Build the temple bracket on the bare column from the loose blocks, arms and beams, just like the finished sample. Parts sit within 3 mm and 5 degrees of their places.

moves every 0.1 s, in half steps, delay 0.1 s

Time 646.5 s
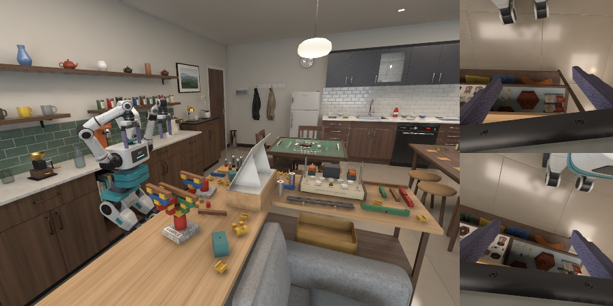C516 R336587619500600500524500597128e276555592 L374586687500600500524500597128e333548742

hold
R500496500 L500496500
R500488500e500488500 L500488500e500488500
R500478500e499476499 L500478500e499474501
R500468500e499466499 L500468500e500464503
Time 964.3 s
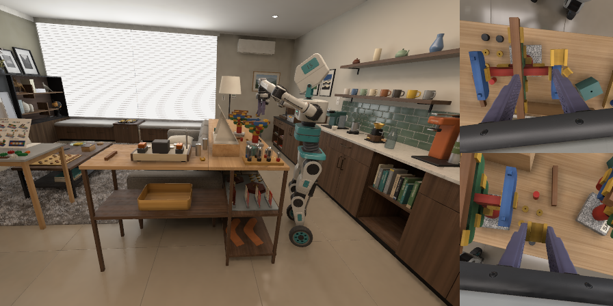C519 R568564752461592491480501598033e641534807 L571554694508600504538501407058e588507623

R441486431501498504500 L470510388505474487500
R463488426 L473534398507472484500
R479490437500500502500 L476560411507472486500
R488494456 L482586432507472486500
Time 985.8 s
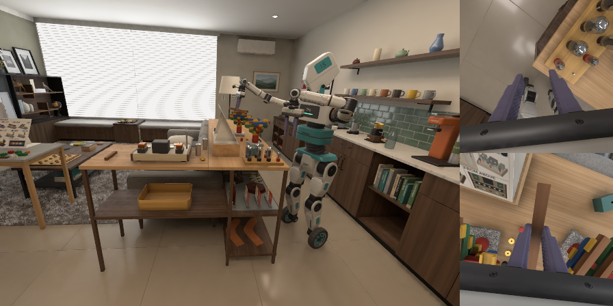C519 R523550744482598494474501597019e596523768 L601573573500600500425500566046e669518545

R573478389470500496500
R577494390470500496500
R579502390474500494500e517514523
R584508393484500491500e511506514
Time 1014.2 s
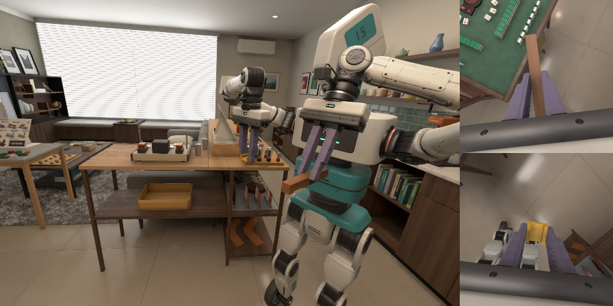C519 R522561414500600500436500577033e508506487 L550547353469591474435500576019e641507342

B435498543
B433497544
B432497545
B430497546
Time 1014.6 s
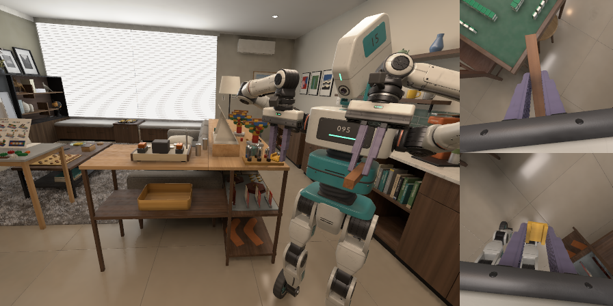C519 R550560422500600500426500567033e527506492 L587547365472591470426500567019e678507366

R500500500 B429497547
B428497548
B428497548
B428497548
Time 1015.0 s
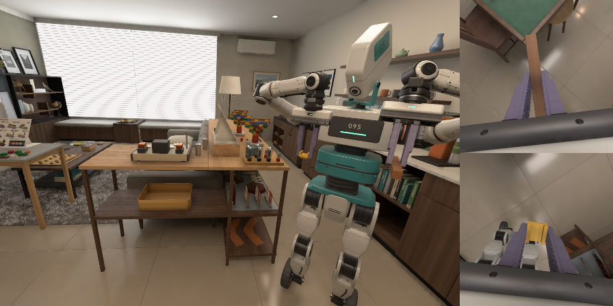C519 R579560434500600500417500556033e546506500 L624547384477591466417500555019e715507398

B429496548
B430496547
B431497546
B432498545
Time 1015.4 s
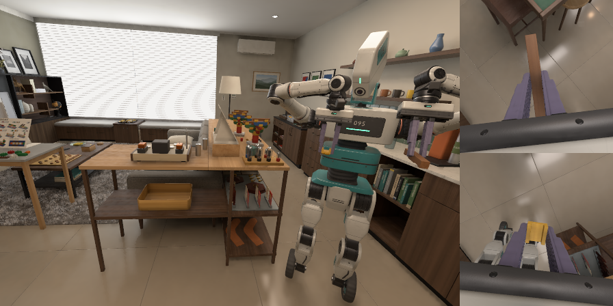C519 R603560448500600500410500544033e559506508 L654547404482591463410500544019e738507425

B434498544
B437498542
B439498540
B442498538
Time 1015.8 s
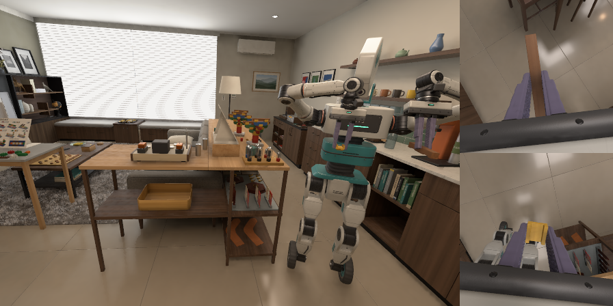C519 R629560469500600500405500530033e578506522 L686547433487591461404500530019e768507471

B446498536
B450498533
B454498531
B458499528
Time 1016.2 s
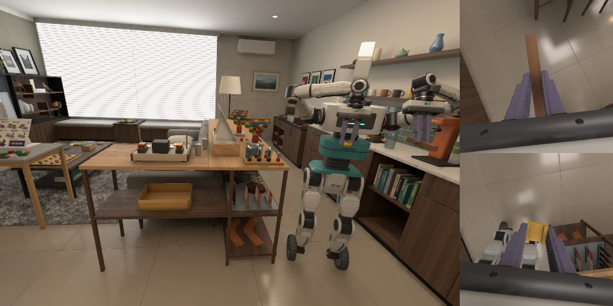C519 R644560486500600500402500519033e588506533 L705547456492591460402500519019e782507502

B462499525
B467500522
B472500519
B476500516
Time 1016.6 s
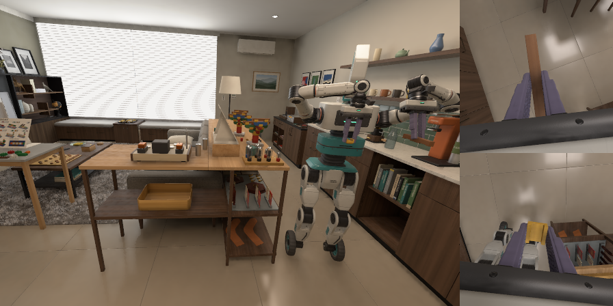C519 R654560498500600500401500512033e594506541 L717547474495591459401500511019e790507524

R498502498 L498502498 B481499512
B487500509
B493500505
B497500501
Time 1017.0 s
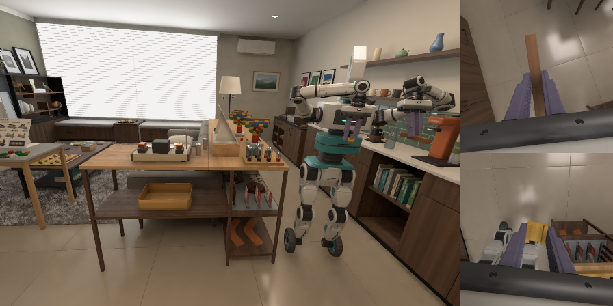C519 R658560505500600500400500508033e596507544 L722547482497591459400500508019e793507533

B495500495
B488500486
B480500476
R497496507 L497496505 B473501468
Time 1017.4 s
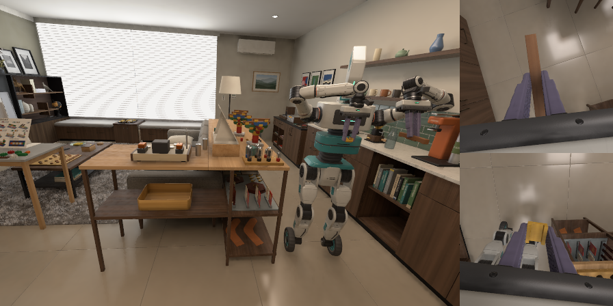C519 R656561509500600501401500511033e594507553 L719548484495591460401500511019e790507534

B466502460
L500498500500502500500 B459502451
L500498502 B453502444
L499498504498500500500 B448503438
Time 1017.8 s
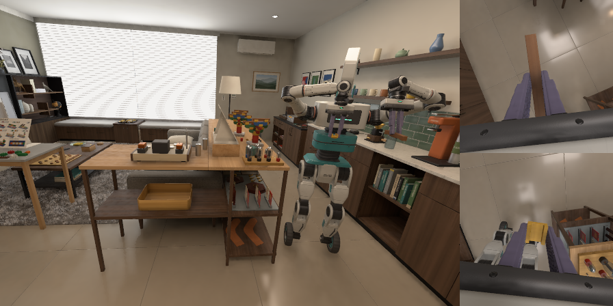C519 R644561532500600500403500525033e589507587 L703548499490591461403500525019e780507538

L498498502 B444503433
R500500502 B441504429
B438504425
B436505422
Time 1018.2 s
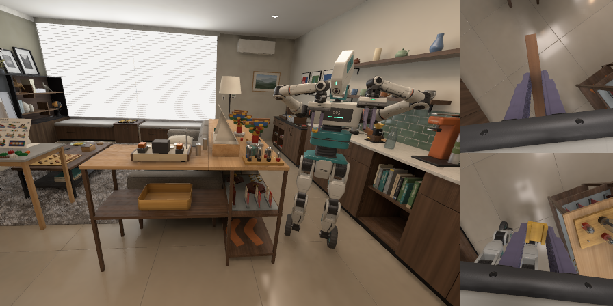C519 R633561571500600500411500545033e591507637 L684547526482591463411500545019e767507548

B435505421
B435505422
B436505423
B437504424
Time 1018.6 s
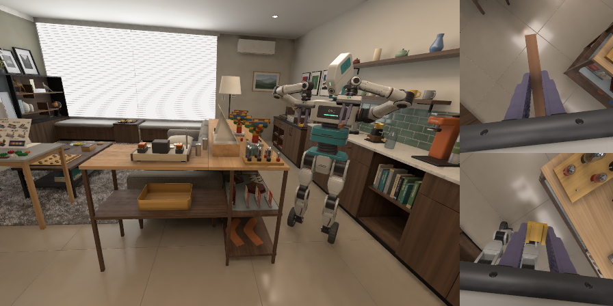C519 R631561616500600500424500565033e606507691 L669547561473591469424500565019e755507562

B440504427
B444504432
R500500498502500500500 B448503437
B453502443
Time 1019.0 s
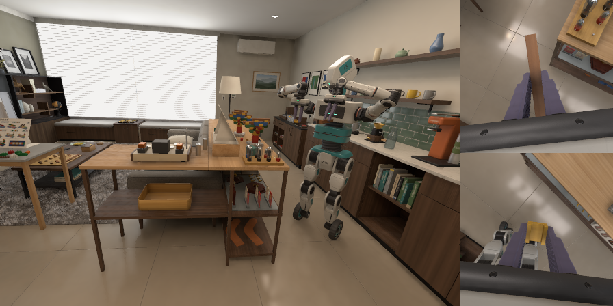C519 R639560657500600500440500580033e630507734 L664547594467591475441500580019e748507576

R500500498 B459502450
B465502458
L501502496 B471501466
B479500474
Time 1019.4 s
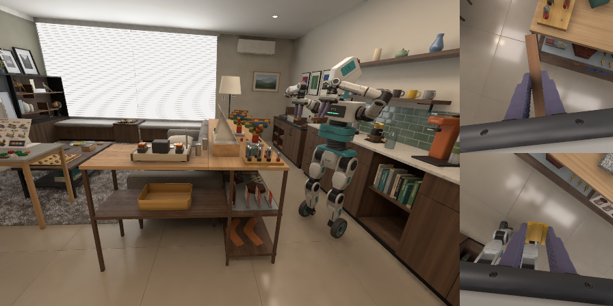C519 R649560683500600500453500588033e650507758 L664547617464591480453500588019e745507586

R500502498 B487500483
R497502497 L497502497 B494500492
L499502496 B502500495
B510500487
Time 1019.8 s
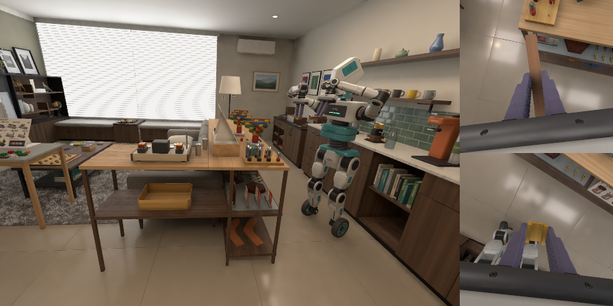C519 R653560690500600500457500590033e655507763 L665547623463591482457500590019e744507587

R498502498 B519499475
R496502501 B526499463
R497502503 L495500503 B533499453
B539498444
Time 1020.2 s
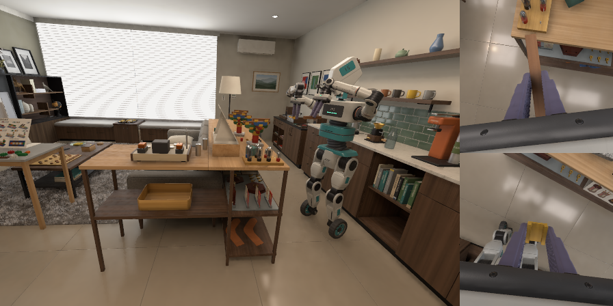C519 R643560696500600500465500594033e651507770 L649547628461591486465500594019e721507586

L498500500 B545497437
B549497432
L497502503 B552497428
B553496425
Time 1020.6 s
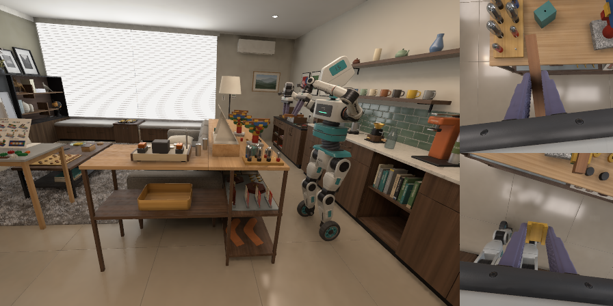C519 R626560710500600500482500598033e647507781 L621547643459591493482500598019e688507588

R500500502 B554496424
B553496425
B551496428
B548497433
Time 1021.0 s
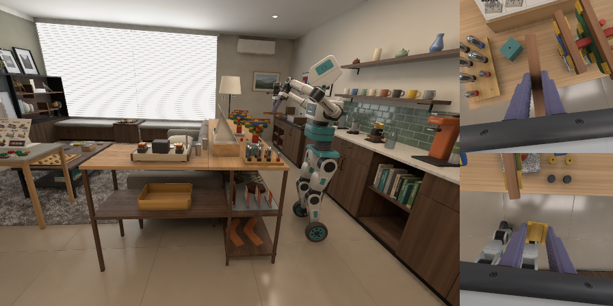C519 R605561737501600500508500600033e645507802 L582548674459591503508500600019e628507605

L502498500 B543498440
B537498448
B531498456
R502498500 B524499466
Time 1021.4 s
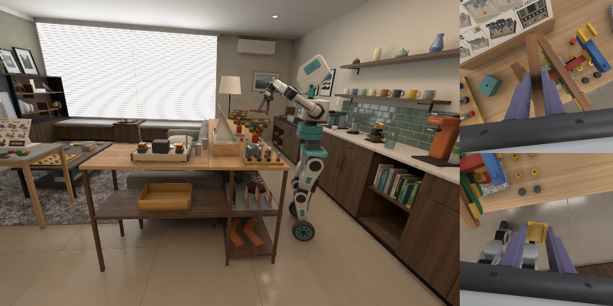C519 R596561758501600500526500597033e646507814 L562547700460591511526500597019e597507623

L502498498 B516500477
R501498496 L503498495 B508500489
L503498495
hold
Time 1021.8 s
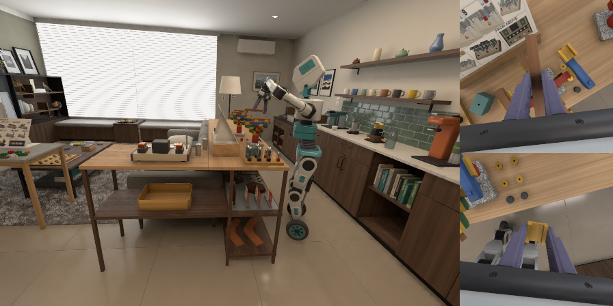C519 R593561766501600500532500595033e646507817 L556547709461591513532500595019e589507628

R500500500
hold
hold
hold
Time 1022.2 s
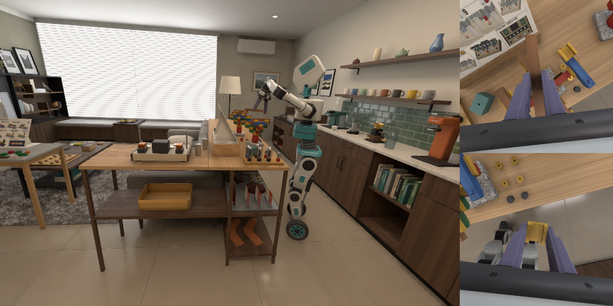C519 R593561765501600500531500595033e646507817 L557547709461591513532500595019e589507628

R500500498 L500498498
R490500484500494500500 L497488488
R480502468500484500500 L492476475
R470504447500470500500 L486464458
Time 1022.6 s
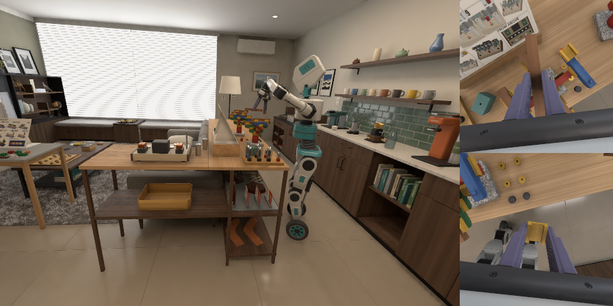C519 R591561762501600500526500597033e643506814 L556545706461591513532500595019e590506626

R460506431500460500500 L484454446
R456506422500454500500 L484452448
R458506423498454502500 L486460456
R465504438498464502500 L489470468
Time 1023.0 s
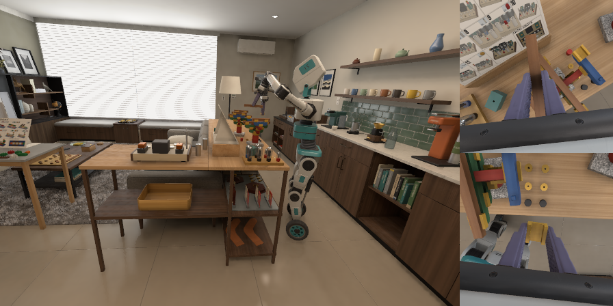C519 R583562747502600501497499600033e634507803 L553536696461591514532500595019e592506621

R473504455498474502500 L493478477
R481502471498484502500
R490500484 L500498498
R497500495500498500500 L500500500
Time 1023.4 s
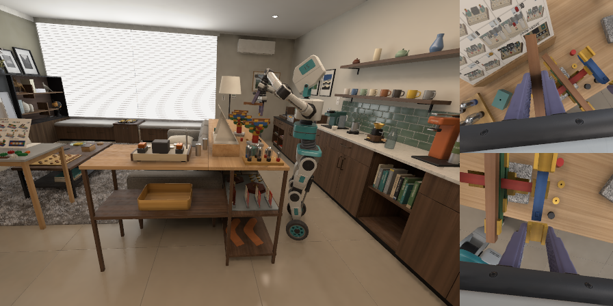C519 R578563738501600500479500598033e627508792 L551532692461591513532500595019e594505618

hold
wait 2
R500500500
R498502498
R491506498
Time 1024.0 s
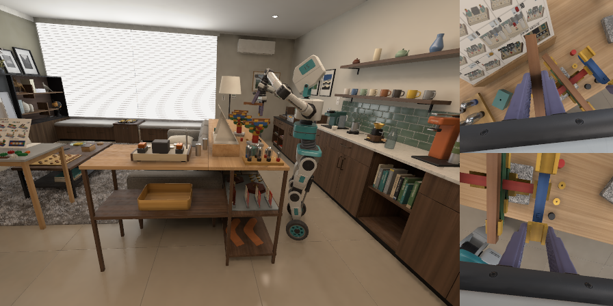C519 R578563738501600500479500598033e627509792 L551532692461591513532500595019e594505618

R483508498
R479510497
R481512496
R487510497
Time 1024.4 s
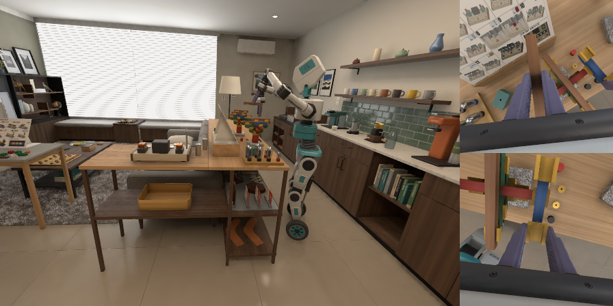C519 R574565737501600500479500598033e626510790 L551532692461591513532500595019e594505618

R493508497
R498506500
R500506500
R500510500
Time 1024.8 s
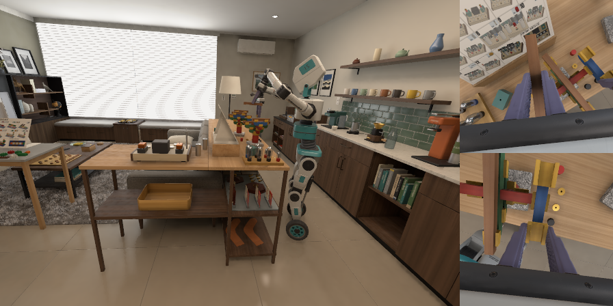C519 R573567737501600500479500598033e625511789 L551532692461591513532500595019e594505618

R500512500
R498512500
R498510500
hold
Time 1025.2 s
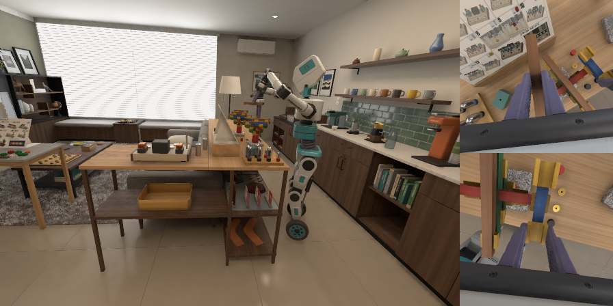C519 R572569737501600500479500598033e624512789 L551532692461591513532500595019e594505618

hold
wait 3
R502500500
hold
hold
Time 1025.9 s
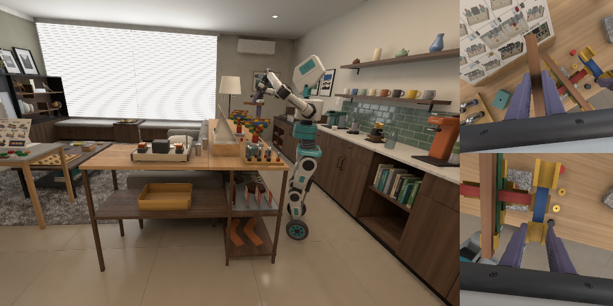C519 R573569737501600500479500598033e625512790 L551532692461591513532500595019e594505618

hold
R500500500500500500513
hold
hold
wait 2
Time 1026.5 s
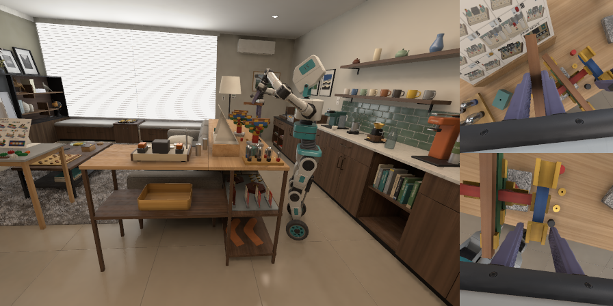C519 R573569737501600500479500598046e625512790 L551532692461591513532500595019e594505618

hold
R500494500
R500480500
R502460500
R504440501
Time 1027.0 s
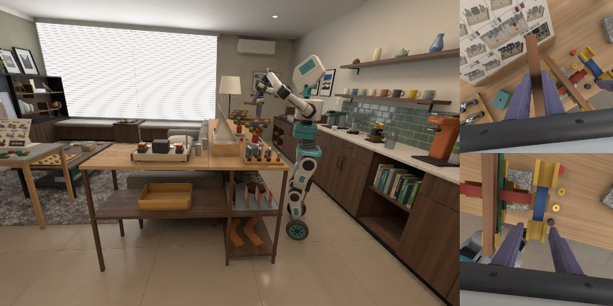C519 R573565737501600500479500598046e625510789 L551532692461591513532500595019e594505618

R527448512
R564484528
R576524546 L503502512500498500500
R563552561e542518587 L506508527500494500500
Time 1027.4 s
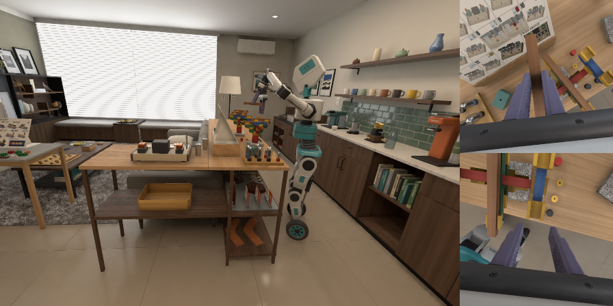C519 R584560743500600501479499598046e631507799 L552532693461591513531500595019e594505619

R539570573e541530581 L508518545500488500500
R518574580500502498500 L511526565500480500500
R503574584 L517530582500474500500
R495574585 L519534594500468500500
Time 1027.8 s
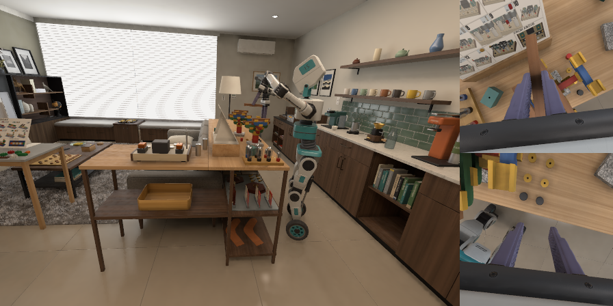C519 R589576760500600500480500598046e640515815 L554538706460591507517500599019e591502632

R489572585 L520538598500464500500
R487568585500500500500 L522542597500464500500e501488613
R487562577 L520548588502468502500e507496601
R488552562 L516550572502474502500
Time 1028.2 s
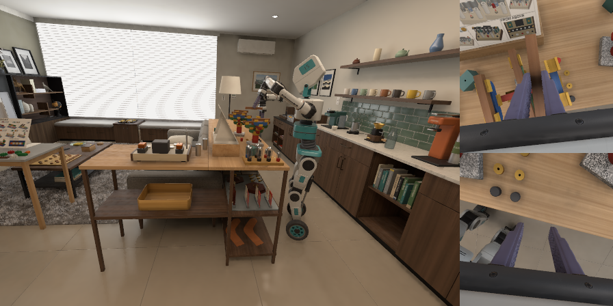C519 R587590777501600500480501598046e644523822 L558546725459591496493501600019e590500651

R490540547 L511550547502482500500
R493526532 L505546523502490500500
R496514519 L502534508
L500520502500498500500
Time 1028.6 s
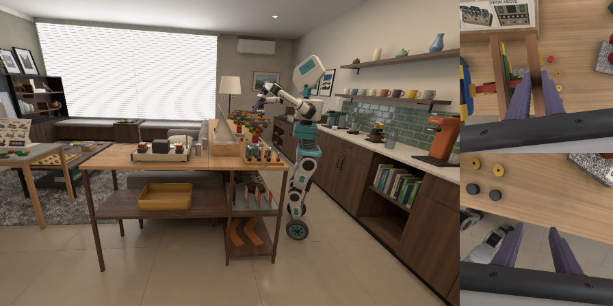C519 R585598786501600500480500598046e648528826 L560557735460591492480500598019e590503665

R500502500
L500502500
R500500500
hold
hold
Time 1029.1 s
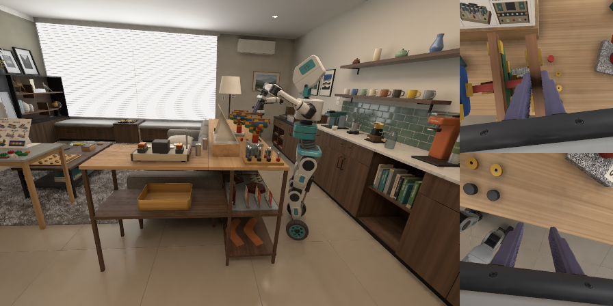C519 R585598786501600500480500598046e648528826 L560558735460591492480500598019e590504666

L500508498
L500516498
L500518498
L500514500
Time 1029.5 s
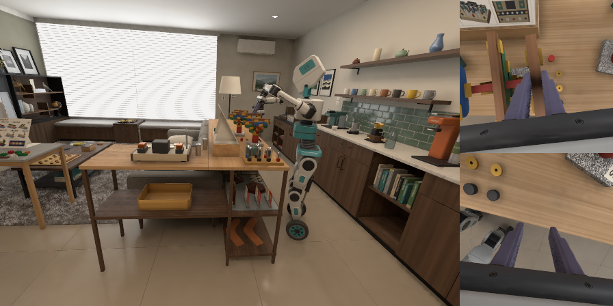C519 R585598787500600500480500598046e648528826 L560561734460591492480500598019e589505665

L500512500500498500500
L500512500
L500510500
L502510500
